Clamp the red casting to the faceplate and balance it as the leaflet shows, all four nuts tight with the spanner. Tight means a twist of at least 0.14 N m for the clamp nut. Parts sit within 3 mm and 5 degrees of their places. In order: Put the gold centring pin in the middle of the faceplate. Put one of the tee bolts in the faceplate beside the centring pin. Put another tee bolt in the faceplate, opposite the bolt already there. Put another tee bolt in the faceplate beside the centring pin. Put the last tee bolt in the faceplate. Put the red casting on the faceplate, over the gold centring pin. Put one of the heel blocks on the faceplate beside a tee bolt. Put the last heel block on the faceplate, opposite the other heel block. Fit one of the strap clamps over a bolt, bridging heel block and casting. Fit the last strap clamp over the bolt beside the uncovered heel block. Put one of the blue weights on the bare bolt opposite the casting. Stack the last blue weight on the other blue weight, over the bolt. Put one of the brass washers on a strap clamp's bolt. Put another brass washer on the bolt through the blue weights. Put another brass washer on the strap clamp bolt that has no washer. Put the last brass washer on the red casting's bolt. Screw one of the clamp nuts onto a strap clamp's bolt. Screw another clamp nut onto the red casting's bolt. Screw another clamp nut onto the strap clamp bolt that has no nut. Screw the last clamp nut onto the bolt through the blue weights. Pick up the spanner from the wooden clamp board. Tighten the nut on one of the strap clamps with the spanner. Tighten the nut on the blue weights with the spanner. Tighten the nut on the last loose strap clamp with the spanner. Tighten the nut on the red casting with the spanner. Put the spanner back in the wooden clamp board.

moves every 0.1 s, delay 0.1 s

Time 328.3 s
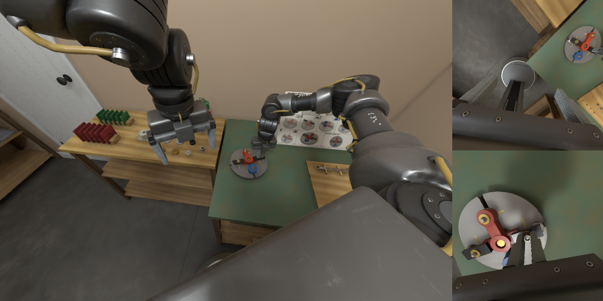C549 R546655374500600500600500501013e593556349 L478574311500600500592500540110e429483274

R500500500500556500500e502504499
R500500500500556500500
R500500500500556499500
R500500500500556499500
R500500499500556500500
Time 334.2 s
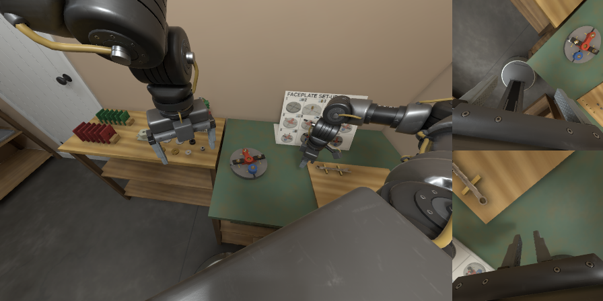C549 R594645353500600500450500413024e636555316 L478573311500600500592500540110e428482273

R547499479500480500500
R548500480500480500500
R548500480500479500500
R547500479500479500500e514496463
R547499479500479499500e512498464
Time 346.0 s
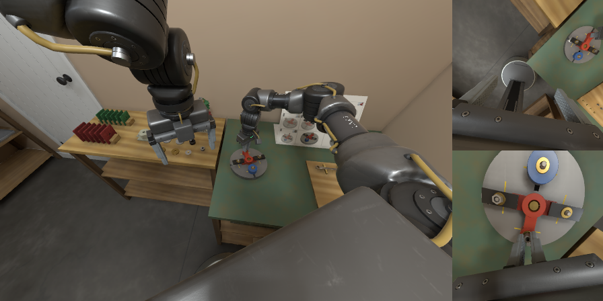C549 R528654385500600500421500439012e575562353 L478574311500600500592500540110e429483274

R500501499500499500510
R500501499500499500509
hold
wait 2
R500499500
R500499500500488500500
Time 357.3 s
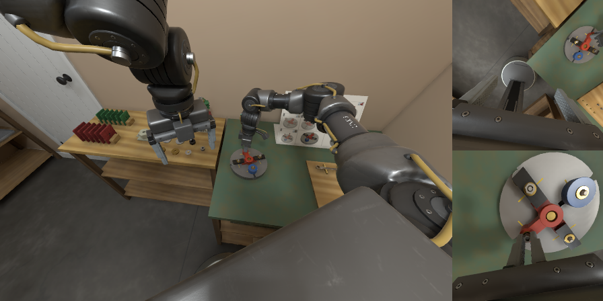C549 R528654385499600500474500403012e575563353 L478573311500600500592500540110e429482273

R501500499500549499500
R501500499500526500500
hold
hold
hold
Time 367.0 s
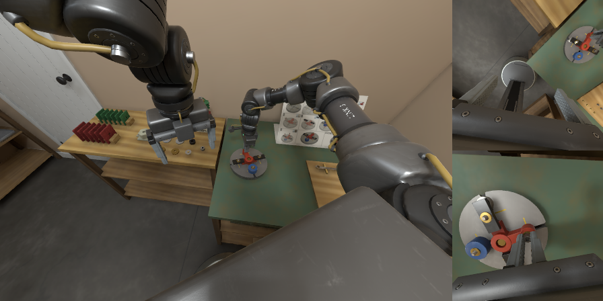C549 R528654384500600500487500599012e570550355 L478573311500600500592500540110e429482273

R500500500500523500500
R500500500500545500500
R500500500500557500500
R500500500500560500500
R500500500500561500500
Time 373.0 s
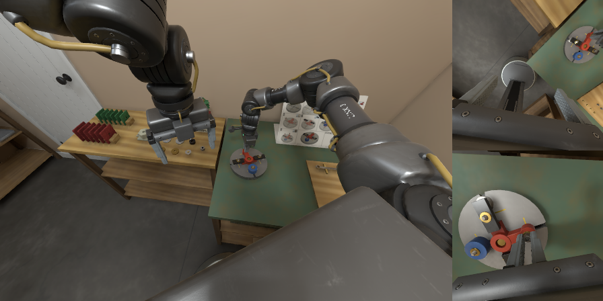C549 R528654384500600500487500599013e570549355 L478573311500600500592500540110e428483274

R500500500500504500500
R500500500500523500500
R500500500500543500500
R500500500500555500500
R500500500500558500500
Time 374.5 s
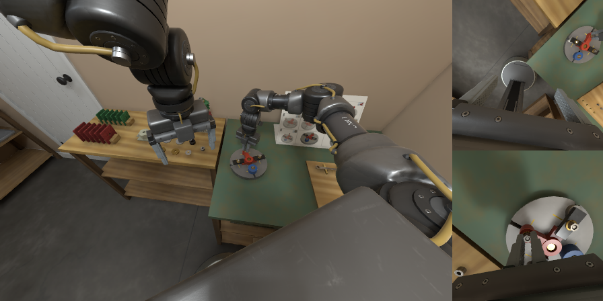C549 R528655385500600500577500436013e575563353 L478574311500600500592500540110e428483274

R500500499500559500500e500497500
R501500499500558500500
R501500499500559500500e497497502
R501500499500556500500
R501500499500537499500
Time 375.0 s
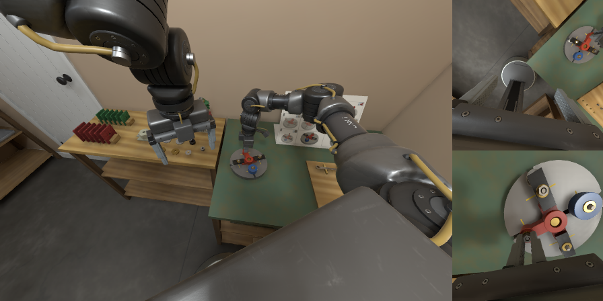C549 R528655385500600501487501401013e575563353 L478574311500600500592500540110e428483274

hold
R501500498499503500500
hold
hold
R501500498500510500500e498498502
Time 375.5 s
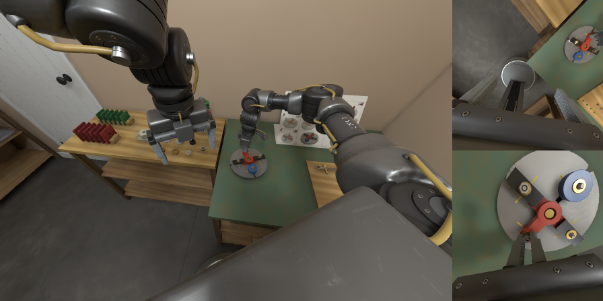C549 R528655385500600500464500407013e575564353 L478574311500600500592500540110e428483274

R501500498500520500500e498495502
R501500498499526500500
R501500498499526500500e500498500
R501500498499521499500
R501500498500514499500
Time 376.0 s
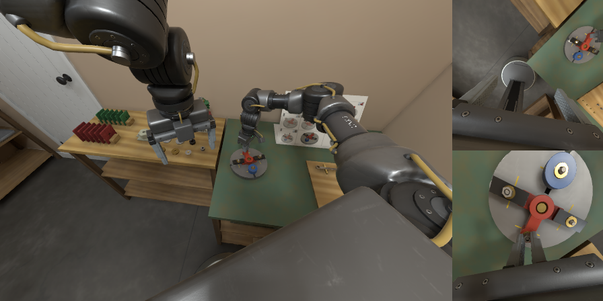C549 R528654385500600500434500425013e575563353 L478573311500600500592500540110e428483274

R501500498500510500500
R501500498500509500500
R501500498499509500500
R501500498499510500500
R501500498499515500500e500496500
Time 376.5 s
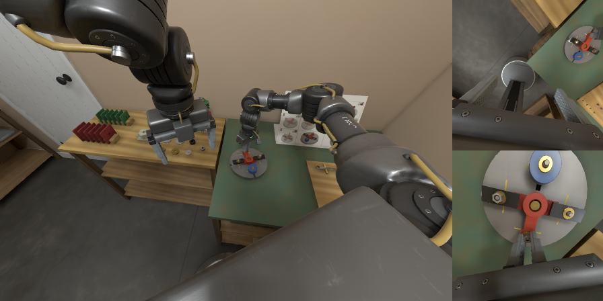C549 R528654385500600500421500438013e575563353 L478573311500600500592500540110e428483274

R501500498500522500500
R501500498500526499500
R501500498499527499500
R501500498499528500500e500502500
R501500498500528500500
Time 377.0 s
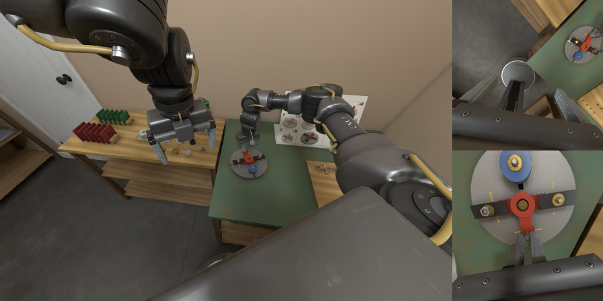C549 R528655385500600500404500474013e574564353 L478573311500600500592500540110e428483274

R501500498500527500500
R500500499500500500500
hold
hold
hold
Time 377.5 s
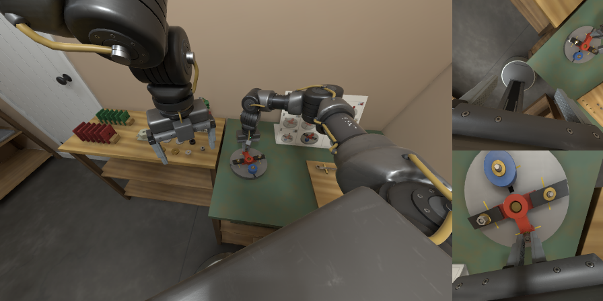C549 R528654385500600500401500489013e575564353 L478573311500600500592500540110e428483274

hold
R500500499500499500511
hold
hold
hold
R500499500
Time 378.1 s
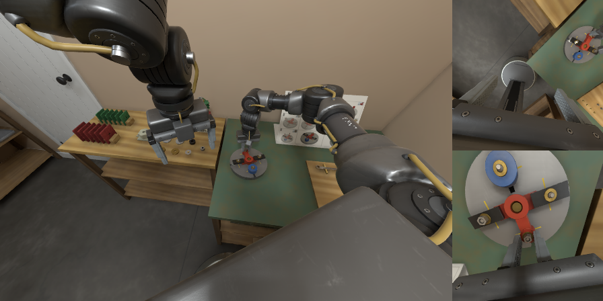C549 R528654385500600500401500488024e575564353 L478573311500600500592500540110e428483274

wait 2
R500499500
R500493500
R501485499e502486502
R506478497500497500500e508474501
R515476492499494500500e516469499
R529483485499488500500e531478494
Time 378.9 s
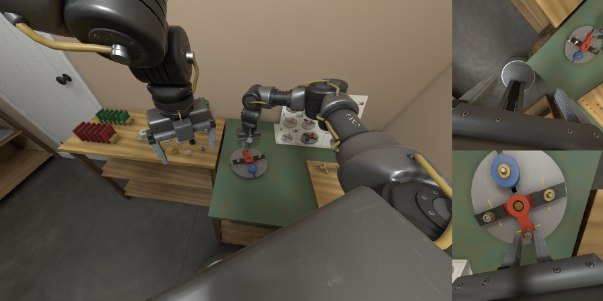C549 R528650384500600500401500487024e576559353 L478573311500600500592500540110e428483274

R542492478500483500500e545488489
R549500474500480500500
R549500474500480500500
R549500474499479500500
R547499474500479500500
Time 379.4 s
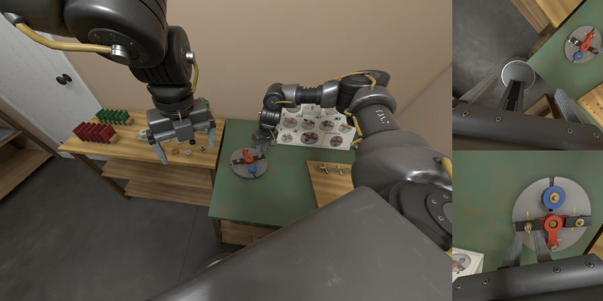C549 R548645374500600500408500460024e597552347 L478573311500600500592500540110e428483274

R548499474500480500500
R549500474500480499500
R549500474499480499500
R549500474499479500500
R548500474500480500500
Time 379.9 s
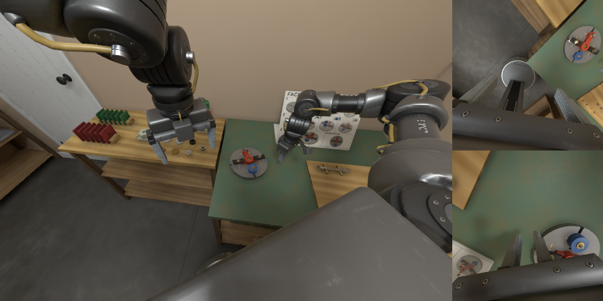C549 R572645361500600500428500430024e620552333 L478573311500600500592500540110e428483274

R548500474500480500500
R548500474500479500500
R548500475500479500500
R548500474500480499500
R548500474500480499500
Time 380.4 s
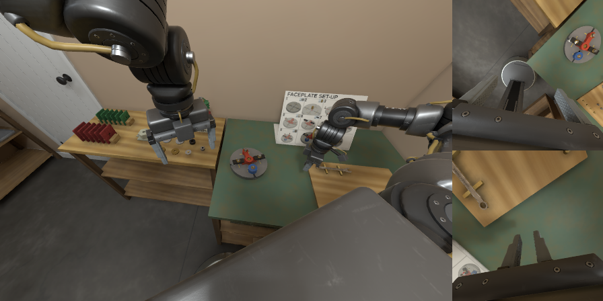C549 R597645349500600500457500410024e639553312 L478573311500600500592500540110e428483274

R548500474500479500500
R548500474500479500500
R548500474500480500500
R548500474500480500500
R549500474500479499500
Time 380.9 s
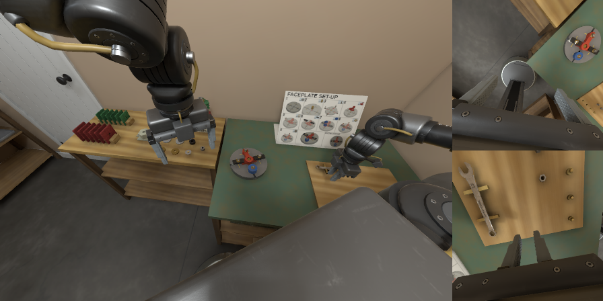C549 R620645336500600500490500400024e649553288 L478573311500600500592500540110e428483274

R549499475500479499500
R549501474500479499500
R547505475500481500500
R542516478500484500500
R533527483500488500500
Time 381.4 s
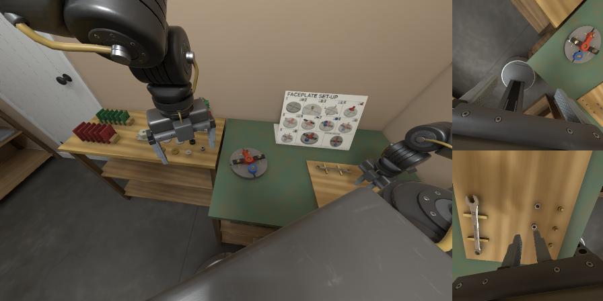C549 R645646323500600500525500403024e653550269 L478573311500600500592500540110e428483274

R520531489500493499500
R509527495500496499500
R502515499
R500505500
hold
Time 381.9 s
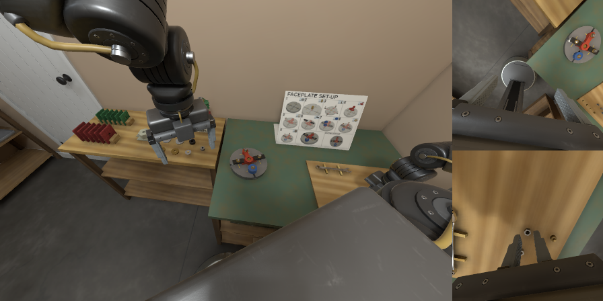C549 R654658318500600500537500407024e653551269 L478573311500600500592500540110e428483274

hold
R500500500
R500504500
R500511500500499500500
R499514500e499507505
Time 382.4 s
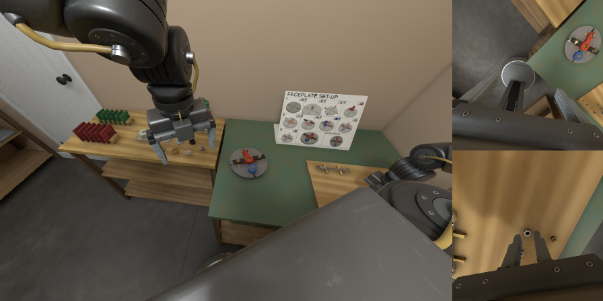C549 R654659318500600500537500407024e653552270 L478573311500600500592500540110e428483274

R499514500
R500510500
hold
R500501499
hold
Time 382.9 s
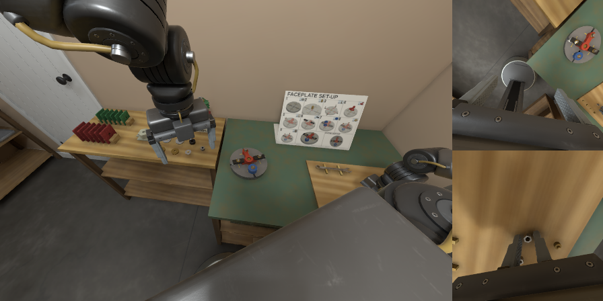C549 R654664318500600500538500407024e653554272 L478573311500600500592500540110e428483274

R499500499501500500476
hold
hold
R500499500
hold
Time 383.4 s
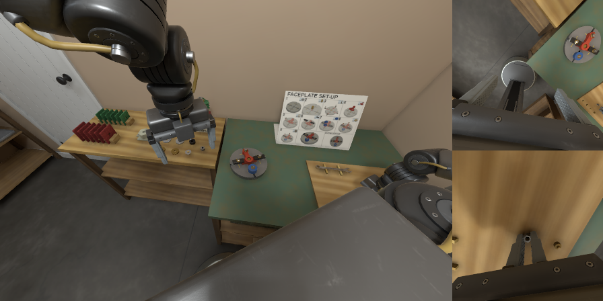C549 R654664318500600501538500407012e653554271 L478573311500600500592500540110e428483274

hold
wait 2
R500492500499500500500
R500484500
R499477500500499500500
R496474501500498501500
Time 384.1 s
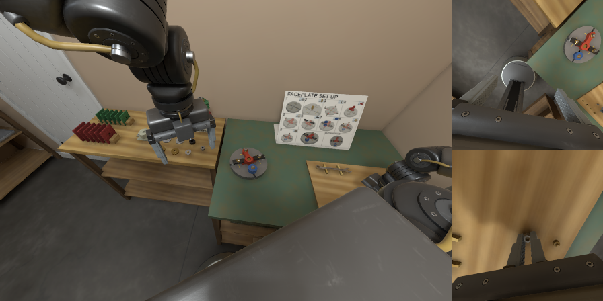C549 R654662318500600500538500407012e653553270 L478573311500600500592500540110e428483274

R491471503500496501500
R485472505500493500500
R476476508500490500500e499496501
R468482511499487500500e500500508
R461489514499484500500
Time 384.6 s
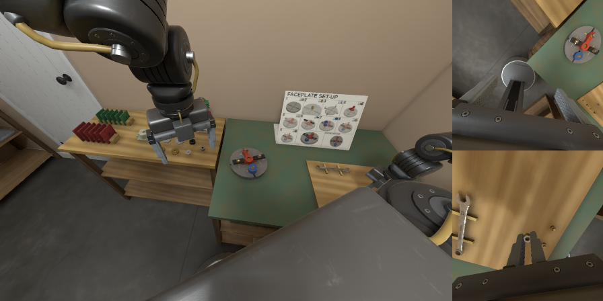C549 R649648320500600500546500411012e653549267 L478573311500600500592500540110e428483274

R457496516500481500500
R455500516500480500500
R455500516500480500500
R454500516500480501500
R455500516500480501500
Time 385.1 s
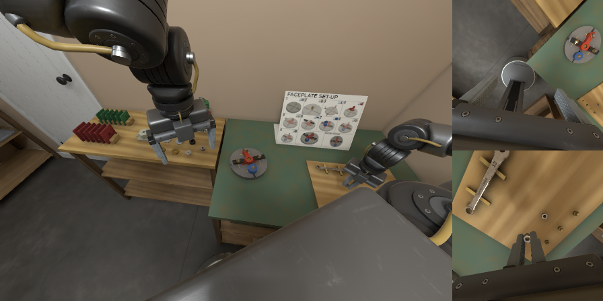C549 R628646327500600500571500430012e652550279 L478573311500600500592500540110e428483274

R455500515500480500500
R455500515500480500500
R455499516500480500500
R455499516500480500500
R454500516500480500500
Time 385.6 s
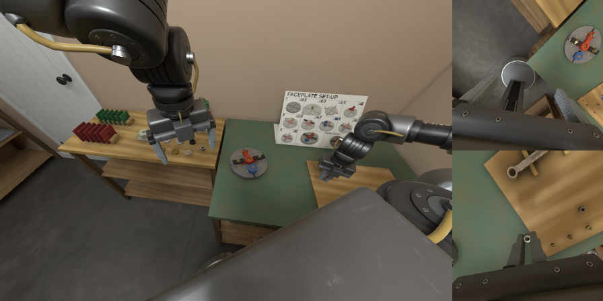C549 R608646334500600500589500455012e646552298 L478573311500600500592500540110e428483274

R455500516500480501500
R455500516500480501500
R455499516500480500500e470503542
R455499516500480500500
R455499516500480500500
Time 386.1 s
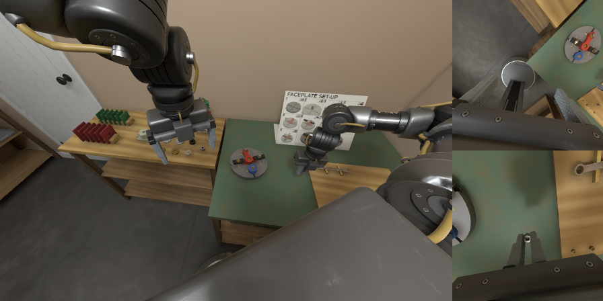C549 R583646343500600500600500491012e634556318 L478573311500600500592500540110e428483274

R455500515500480500500e463500537
R455500515500480500500e460497536
R455500516500480500500e458493534
R455500516500480500500e456490532
R455499516501481501500e456492528
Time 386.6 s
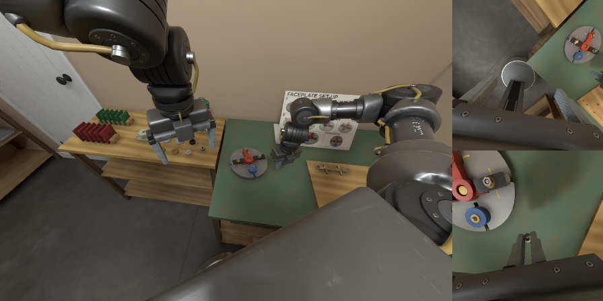C549 R561646351500600499597500526012e615555337 L478573311500600500592500540110e428483274

R456499515501480500500
R455499515500480500500
R456500515500480500500
R455500516500480501500
R456500516500480501500
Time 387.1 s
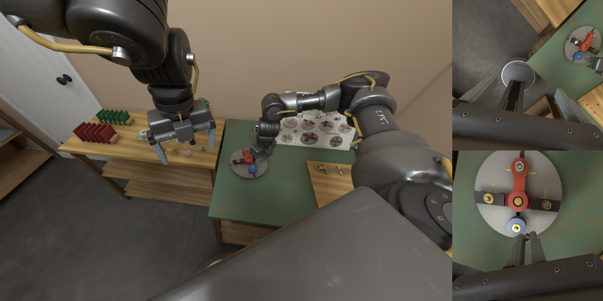C549 R539646359501600500582500557012e593553349 L478574311500600500592500540110e428483274

R458502514500481500500
R463504512501483500500
R475509508501488500500
R487513505500493500500
R496511502
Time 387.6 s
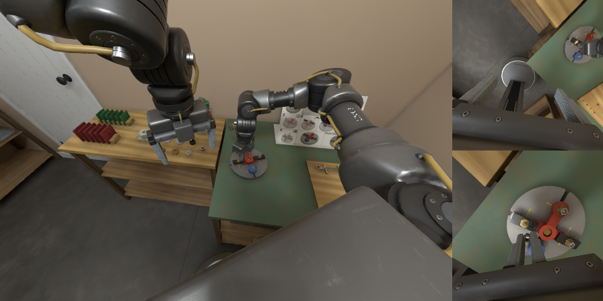C549 R520648365501600500562500579012e574554354 L478574311500600500592500540110e429483274

hold
hold
hold
hold
R499500501
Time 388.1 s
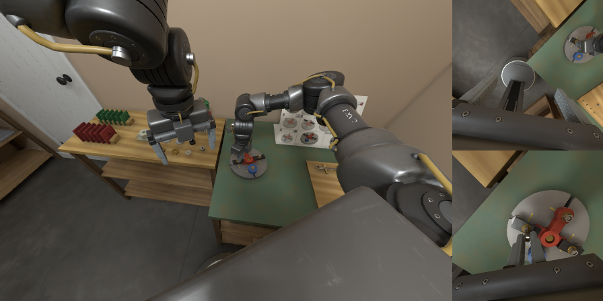C549 R519651366501600500560500580012e572556354 L478573311500600500592500540110e428483274

R498501502
R496503502500500501500
R496503502
R497503502
R498503502501500500500
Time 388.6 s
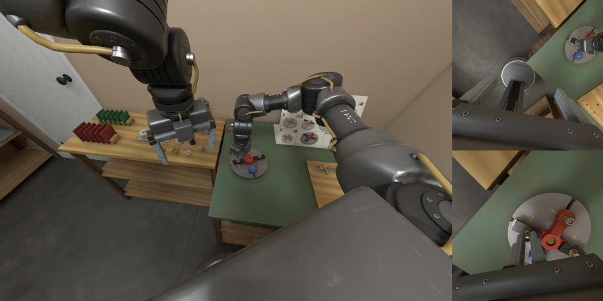C549 R518651367500600500560500580012e571556354 L478574311500600500592500540110e428483274

R499503501
R500503500
R500503499
R500503499
R500502500
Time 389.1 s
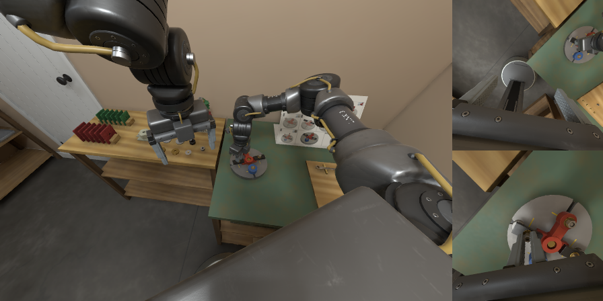C549 R517653367500600500560500580012e570557354 L478573311500600500592500540110e428483274

hold
hold
hold
R500500500500523500500
R500501500500546500500e500505500
R500501500500558500500
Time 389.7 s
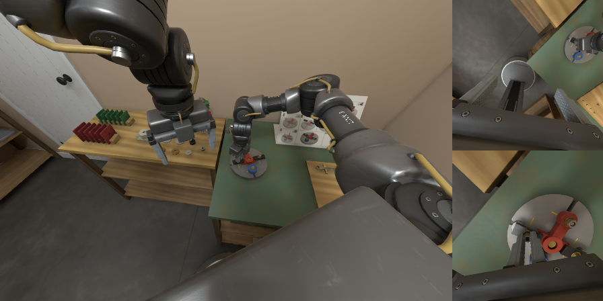C549 R517654367500600500561500579012e571558354 L478573311500600500592500540110e428483274

R500501500500559500500
R500501500500560500500e502505499
R500500500499560500500e499500500
R500500500499559500500
R500501500500559500500e497498501
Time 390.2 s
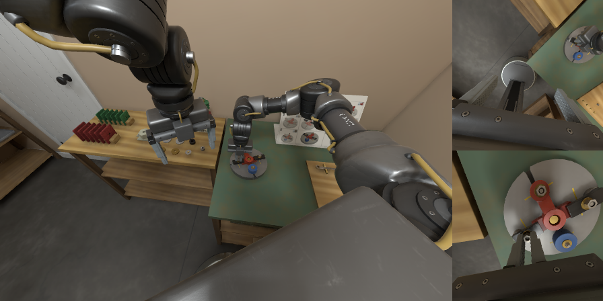C549 R517653367500600500598500482012e571560354 L478573311500600500592500540110e428483274

R500501500500560499500
R500501500500560500500e500500500
R500501500500560500500e500499500
R500501500500560500500
R500501500499561500500e499502500
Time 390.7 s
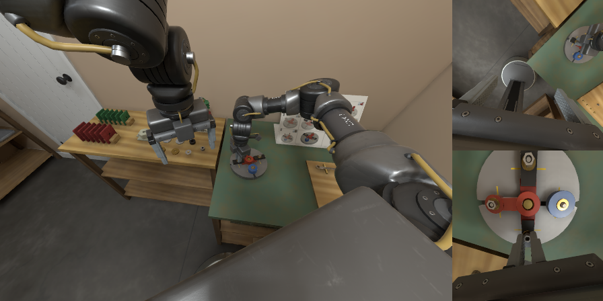C549 R517653367500600501537501407012e571560354 L478573311500600500592500540110e428483274

R501501500499560500500e500499500
R501501499500560500500
R500501499500556500500e500501500
R500501499500537500500
R500501499499516500500
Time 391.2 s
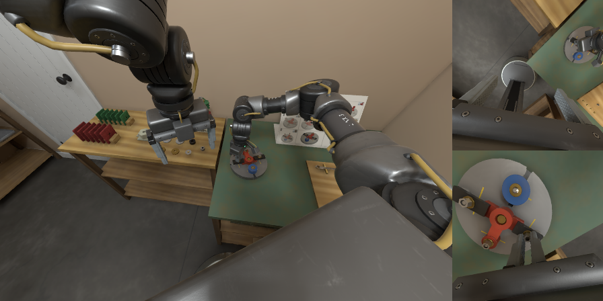C549 R517653367500600501440501420012e571561354 L478573311500600500592500540110e428483274

hold
hold
R500500499500499500510
R500500499500499500509
hold
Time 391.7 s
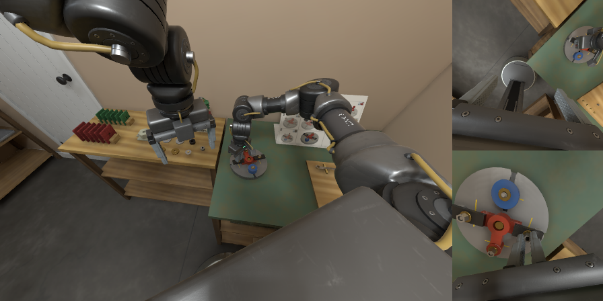C549 R517653367500600500429500429012e571560354 L478573311500600500592500540110e428483274

R500500500
R500500500500496500500
R500500500500477500500
R500500500500455500500
R500499500500442500500e498489501
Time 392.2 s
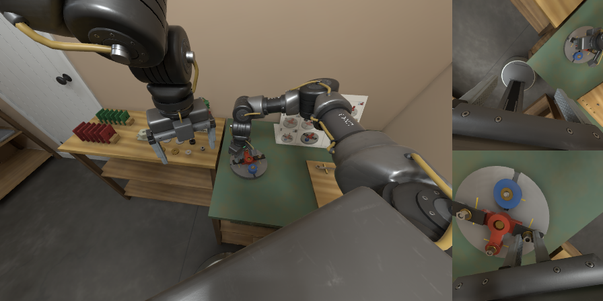C549 R517653367500600500438500422021e571560354 L478573311500600500592500540110e428483274

R500499500500439500500
R499499500500439500500
R500500499500439500500e494488502
R500500500500439500500
R500500500500439500500
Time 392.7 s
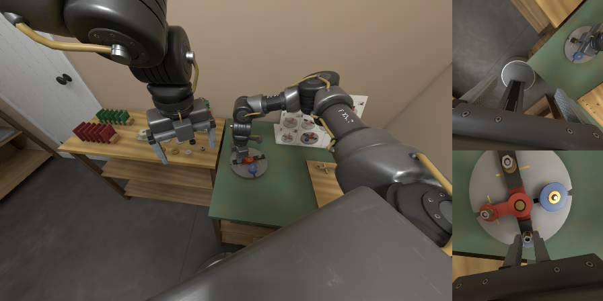C549 R517653367500600500523500403021e569555355 L478573311500600500592500540110e428483274

R500500500500438500500
R500499500500439500500e495489501
R500499500500438500500
R500500500500438500500
R500500500500438500500
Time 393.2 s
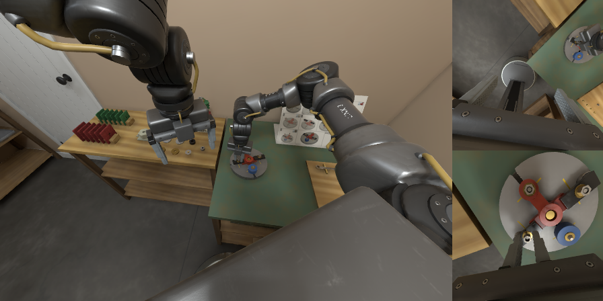C549 R517654367500600500596500471021e567550355 L478573311500600500592500540110e428483274

R500500500500439500500
R500499500500439500500e498497500
R500500500500440500500e501503500
R500500499500439500500
R500500500500438500500e501502500
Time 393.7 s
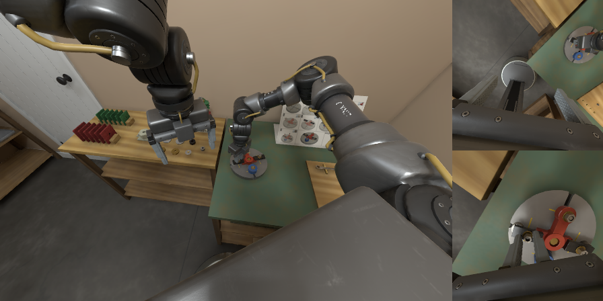C549 R517654367500600500573500569021e565548355 L478573311500600500592500540110e428483274

R500499500500438500500
R500500499500443500500
R499499500500462500500e501498501
R500500500500484500500
hold
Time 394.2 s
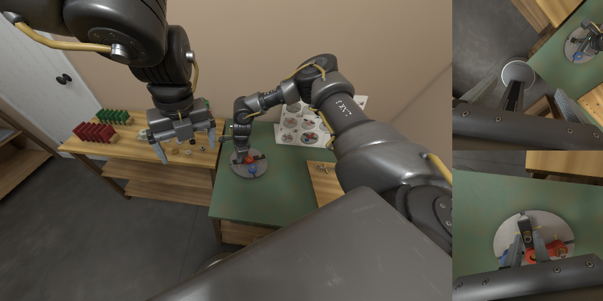C549 R517653367500600500477500597021e565547355 L478573311500600500592500540110e428483274

R501501500500500500479
hold
hold
hold
R500499500500504500500
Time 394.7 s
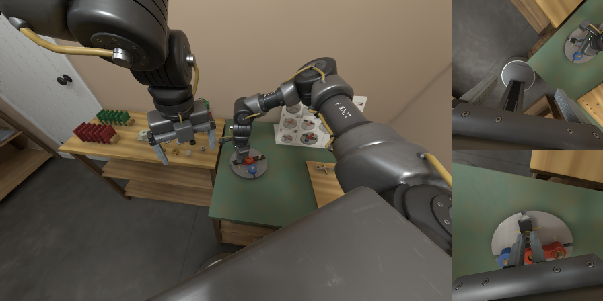C549 R517654367500600500474500597012e565548355 L478574311500600500592500540110e428483274

R500499500500523500500
R500500500500545500500
R500500500500558500500
R500500500500561500500e505510500
R500500500500561500500
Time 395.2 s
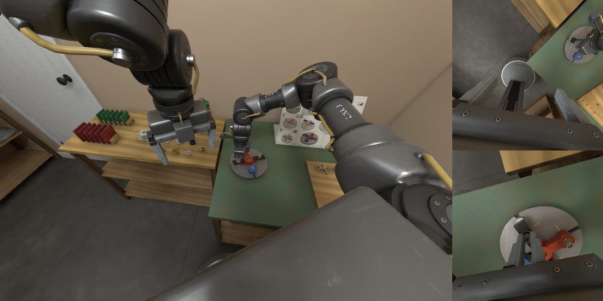C549 R517654367500600500524500597012e567552355 L478574311500600500592500540110e428483274

R499500500500561500500
R499500500500561500500
R500500500501561500500
R500500500501561500500e505509499
R500500500500561500500
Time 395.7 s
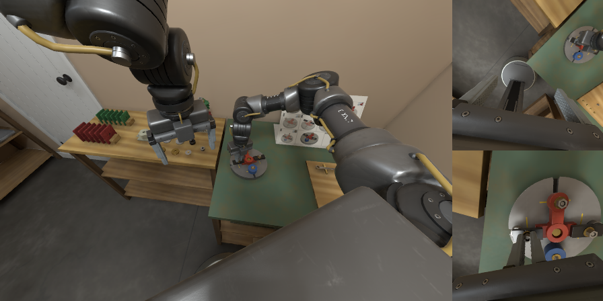C549 R517654367500600500596500528012e570557355 L478574311500600500592500540110e428483274

R500499500500561500500
R500500500500561500500
R500500500500561500500e502507499
R500500500500561500500e499500500
R500500500500561500500e497498501
